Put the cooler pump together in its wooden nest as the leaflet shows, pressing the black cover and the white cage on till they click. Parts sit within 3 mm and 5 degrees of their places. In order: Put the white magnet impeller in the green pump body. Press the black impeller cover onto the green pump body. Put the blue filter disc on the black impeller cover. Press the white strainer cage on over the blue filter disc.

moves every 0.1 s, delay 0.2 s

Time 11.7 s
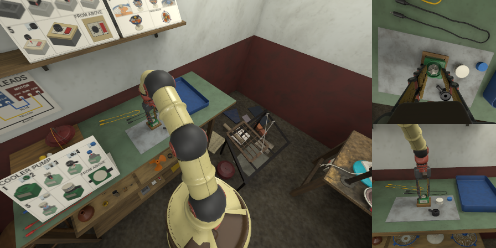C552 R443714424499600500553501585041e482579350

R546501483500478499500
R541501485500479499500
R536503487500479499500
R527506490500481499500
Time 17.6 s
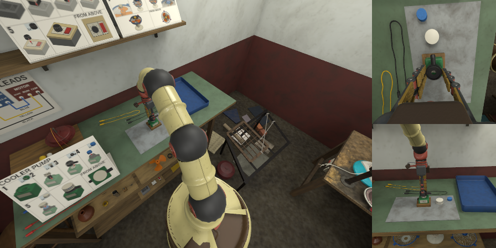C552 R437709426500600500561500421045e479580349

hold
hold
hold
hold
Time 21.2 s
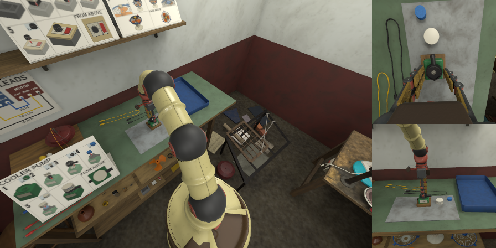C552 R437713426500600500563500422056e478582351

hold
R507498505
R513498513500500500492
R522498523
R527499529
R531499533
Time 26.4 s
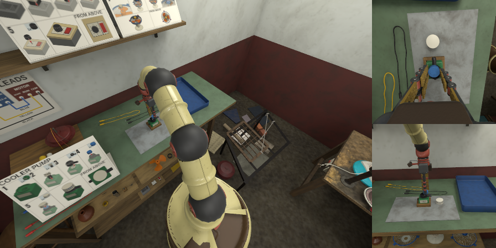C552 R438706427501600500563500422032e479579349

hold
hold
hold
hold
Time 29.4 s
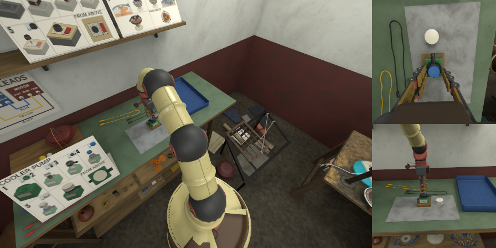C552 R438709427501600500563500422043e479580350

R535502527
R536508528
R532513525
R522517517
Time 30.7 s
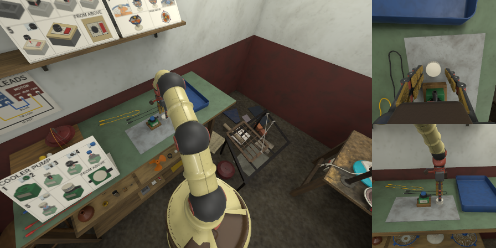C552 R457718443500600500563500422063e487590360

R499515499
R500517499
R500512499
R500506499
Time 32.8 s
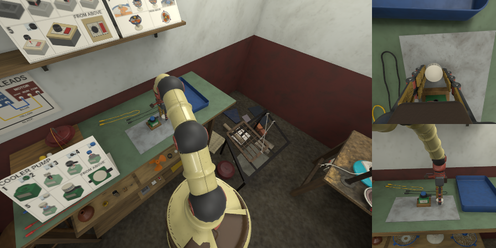C552 R457726443501600500563499422047e486595363

hold
hold
hold
R500488499
R500476498
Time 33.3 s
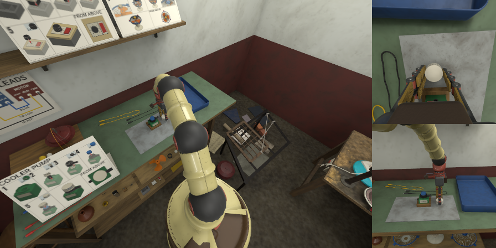C552 R456726443501600500563499422047e486595362

R497461497
R493454492
R482455484500500500500
R472464475
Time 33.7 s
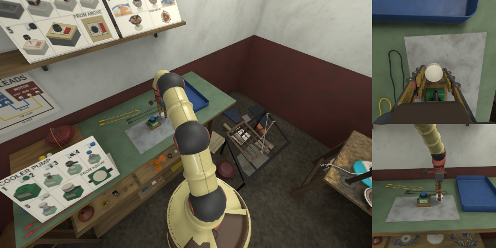C552 R455714442500600500563500422047e487587358

R466478470
R466489470
R473497475
R480498481
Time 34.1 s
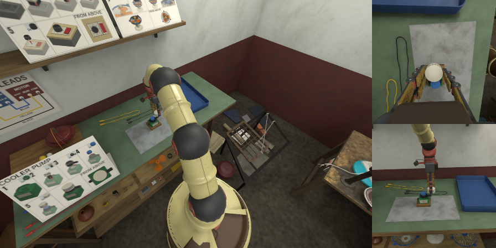C552 R442704430501600500563500422047e482579351

R488498488
R494498493
hold
R500498498
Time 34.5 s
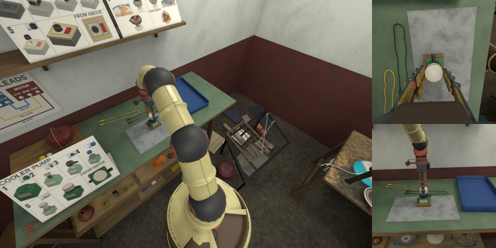C552 R437704427501600500563500422047e479577348

hold
R500498498
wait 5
R501499498
R501501498
R501503498
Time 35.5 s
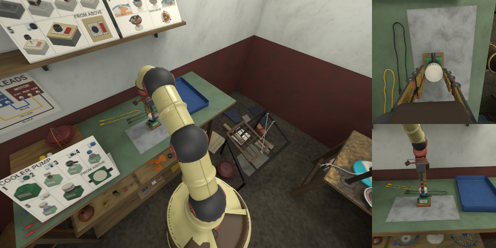C552 R437704426500600500563500422047e479577348

R500504499
R500505499
R500504499
R500503498
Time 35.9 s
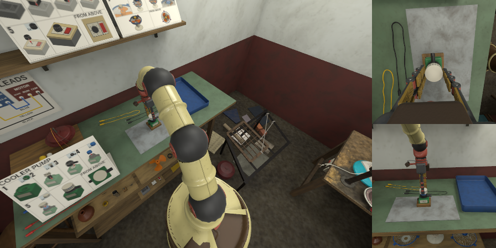C552 R437706426500600500563500422047e479579349

R500501498
R501501498
R501501499
R500501499
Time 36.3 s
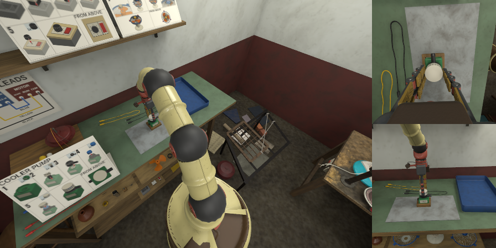C552 R437708426500600500563500422047e479579349

R500501498
R500501498
hold
R500501498
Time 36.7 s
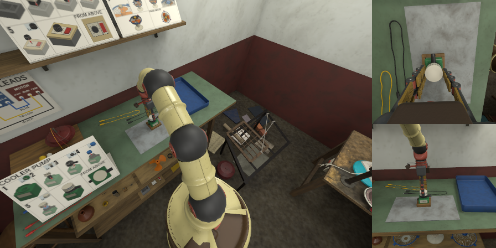C552 R437709426500600500563500422047e479580349

R500502498
hold
hold
R501500498
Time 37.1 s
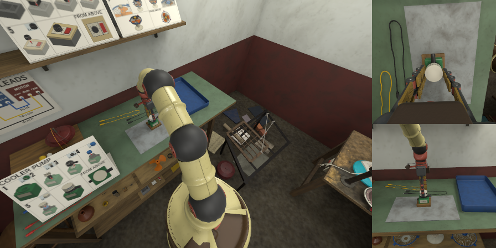C552 R437709427501600500563500422047e478580350

R501499498500500500515
R501499498500500500511
hold
hold
R500497499
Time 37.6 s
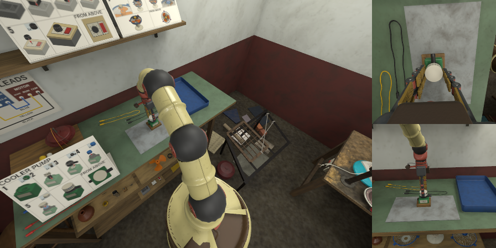C552 R437710426501600500563500422055e479580349

R500497499
R500496499500500500540
R500488498500500500540
R500477499500500500540
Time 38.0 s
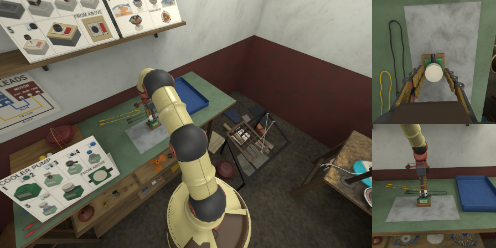C552 R437709426501600500563499422058e479580349

R501463498500500500540
R502453496500500500539
R504448492
R506450487
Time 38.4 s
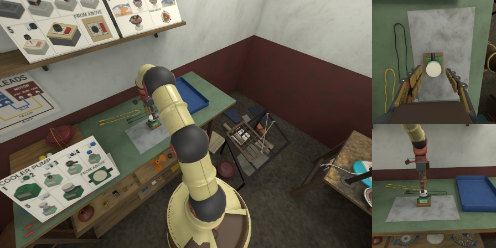C552 R437694426500600500563500422080e481573345

R510464480500500500500
R512480476
R512493478
R508496485
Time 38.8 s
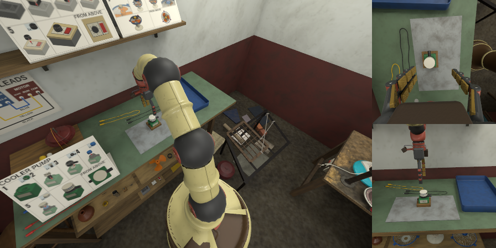C552 R441682420500600501563500422100e485563337

R504498492
R502499496
hold
hold
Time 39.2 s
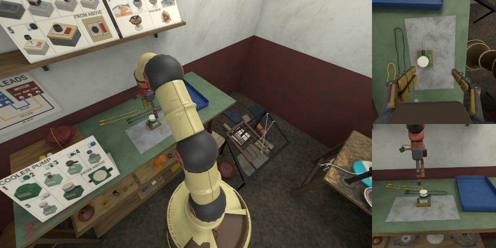C552 R443682416500600500563500422100e487560335

R500498498
hold
hold
R500498498
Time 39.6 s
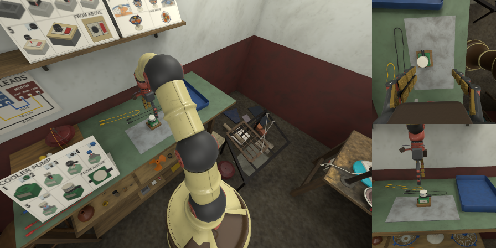C552 R443682416500600500563500422100e487560335

hold
hold
hold
hold
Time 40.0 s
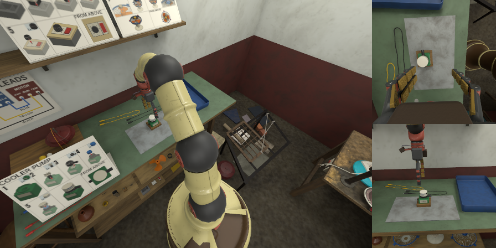C552 R443682416500600500563500422100e487560335

done
